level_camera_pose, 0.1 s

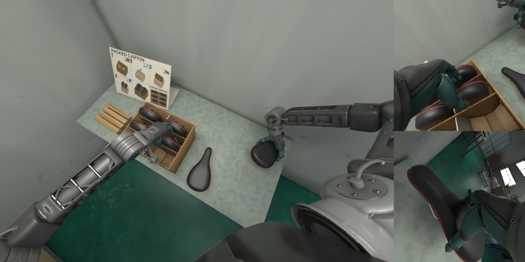R 387 780 205, -30 92 -24, 75 7 -66, 96, tips 16 -14 122, 22 109 123, 5 110 124, -13 111 120. L -145 625 219, 2 100 5, -47 5 -88, 59, tips 15 -10 124, 24 -84 126, 6 -83 125, -10 -41 64. Base. Head -30 68. Camera 897, 0 93 38, 100 0 0
R597695301470592476575507434096t500500500i500500500m500500500r500500500 L464656305502600505453505412059t500500500i500500500m500500500r500500500 B500500500 E500500

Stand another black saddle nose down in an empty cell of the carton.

R585689304455587480567517427093t498539502i498472506m501484502r501488503 L462649307502600504453505412059m500499500r500501501 E499500
